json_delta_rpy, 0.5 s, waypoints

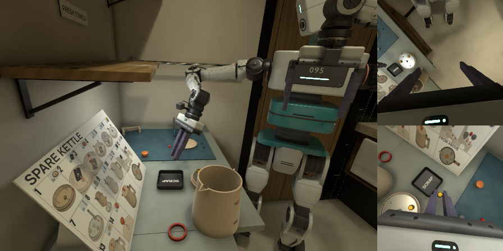R 451 -466 880, 36 -24 -90, -54 -84 0, 17. L 439 -37 1138, 0 0 -100, 0 100 0, 128. Base. Camera 1043 -163 1261, -86 -36 -35, -40 91 5

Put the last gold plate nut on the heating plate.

{"right": {"position": {"x": 38.5, "y": 134.9, "z": 7.0}, "rotation": {"roll": 0.5, "pitch": -0.2, "yaw": 22.6}, "grip": 0.00}, "left": {"position": {"x": 0.1, "y": 0.0, "z": -0.1}}}
